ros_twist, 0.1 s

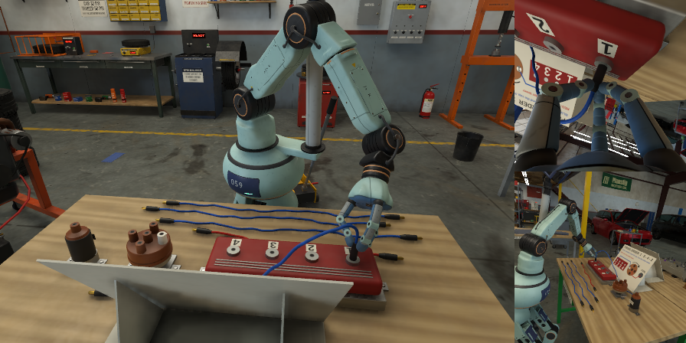R 335 503 118, 73 8 -68, -10 99 1, 3, tips 0 -19 144, 3 3 147, -6 1 147. Base. Camera 900 594 555, -76 -48 -44, -53 85 -1

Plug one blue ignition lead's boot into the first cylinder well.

twist: {linear: {x: 0.000, y: 0.004, z: -0.005}, angular: {x: 0.00, y: 0.00, z: 0.00}}
gripper: {position: 0.053}
thumb: {thumb_x: 0.000, thumb_y: -0.001, thumb_z: 0.010}
index: {index_x: 0.000, index_y: 0.000, index_z: 0.000}
middle: {middle_x: 0.000, middle_y: 0.000, middle_z: 0.000}
cmd_vel: {linear: {x: 0.000, y: 0.000}, angular: {z: 0.00}}
